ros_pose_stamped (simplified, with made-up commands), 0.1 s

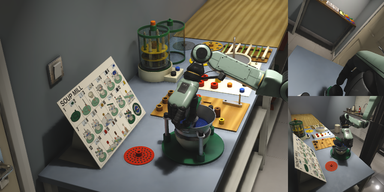R 527 236 165, 0 3 -100, 18 98 3, 16, tips 22 31 129, 23 82 130, 8 52 89, -14 49 79. Base. Camera -66 1457 1059, 46 -74 -49, -87 -50 -6
pose: {position: {x: 0.5271, y: 0.2358, z: 0.1649}, orientation: {x: -0.091, y: -0.996, z: -0.014, w: 0.000}}
gripper: {position: 0.0164}
thumb: {thumb_x: 0.0218, thumb_y: 0.0314, thumb_z: 0.1287}
index: {index_x: 0.0230, index_y: 0.0816, index_z: 0.1304}
middle: {middle_x: 0.0083, middle_y: 0.0523, middle_z: 0.0892}
ring: {ring_x: -0.0136, ring_y: 0.0488, ring_z: 0.0792}
base: {forward: 0.0000, left: 0.0000, turn_left: 0.000}

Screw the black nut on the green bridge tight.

pose: {position: {x: 0.5270, y: 0.2368, z: 0.1648}, orientation: {x: 0.066, y: -0.998, z: -0.014, w: 0.002}}
gripper: {position: 0.0166}
thumb: {thumb_x: 0.0219, thumb_y: 0.0306, thumb_z: 0.1281}
index: {index_x: 0.0230, index_y: 0.0819, index_z: 0.1305}
middle: {middle_x: 0.0083, middle_y: 0.0528, middle_z: 0.0888}
ring: {ring_x: -0.0137, ring_y: 0.0488, ring_z: 0.0793}
base: {forward: -0.0001, left: 0.0000, turn_left: 0.000}
